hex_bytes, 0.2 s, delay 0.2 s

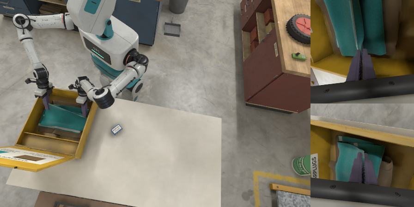R -599 1254 510, -7 87 -49, 13 49 86, 3. L -348 1254 470, -8 87 -48, 13 49 86, 4. Base. Camera 1330, 10 90 41, 99 -11 0

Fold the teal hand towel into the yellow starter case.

800800800800800800FFC800800800800800800FFF800800800
